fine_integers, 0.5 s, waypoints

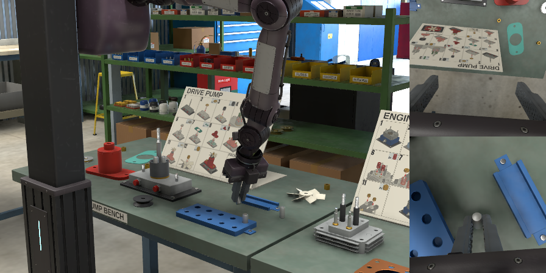R 264 -312 45, 14 35 -93, 93 -38 -1, 13. L 504 89 550, 0 0 -100, 0 100 0, 110. Base. Camera -908 -1270 574, 71 66 -23, 68 -74 -1
26391,-31176,4499,-23937,-16084,-4652,1343,50401,8946,55022,-3,-31398,-20,11000,0,0,0

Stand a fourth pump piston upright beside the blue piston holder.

26279,-31544,4420,-21507,-14473,-8458,0,50388,8930,55031,-4,-31393,-5,11000,12,8,0
